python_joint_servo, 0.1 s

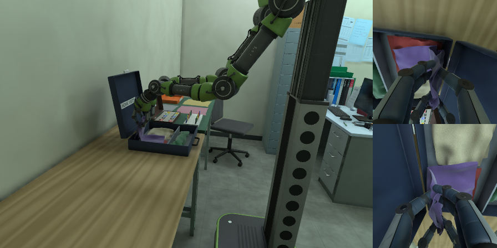R joints -16 26 62 -8 -40 -160, 706 -43 954, 14 13 -98, -99 -3 -15, 0, tips 0 -7 146, 12 4 146, -12 6 148. L joints -16 25 65 -11 -42 -156, 699 54 954, 15 -12 -98, 99 3 14, 0, tips 0 7 146, 12 -6 148, -12 -6 147. Torso joints 788. Base. Camera 279 1187 1356, 14 -94 -31, -99 -16 5
right.servo_j([-0.275, 0.458, 1.089, -0.142, -0.699, -2.791])
right.gripper.move(0.000)
right.move_thumb(0.000, -0.007, 0.146)
right.move_index(0.012, 0.004, 0.146)
right.move_middle(-0.012, 0.006, 0.148)
left.servo_j([-0.271, 0.430, 1.135, -0.200, -0.730, -2.715])
left.gripper.move(0.000)
left.move_thumb(0.000, 0.007, 0.146)
left.move_index(0.012, -0.006, 0.148)
left.move_middle(-0.012, -0.006, 0.147)
torso.move(0.788)
base.move(0.000, 0.000, 0.000)

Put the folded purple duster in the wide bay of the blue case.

right.servo_j([-0.275, 0.406, 1.153, -0.134, -0.702, -2.806])
right.move_thumb(0.000, 0.009, 0.137)
right.move_index(0.012, -0.007, 0.141)
right.move_middle(-0.012, -0.010, 0.141)
left.servo_j([-0.288, 0.384, 1.184, -0.229, -0.728, -2.678])
left.move_thumb(0.000, -0.009, 0.138)
left.move_index(0.012, 0.009, 0.141)
left.move_middle(-0.012, 0.006, 0.141)
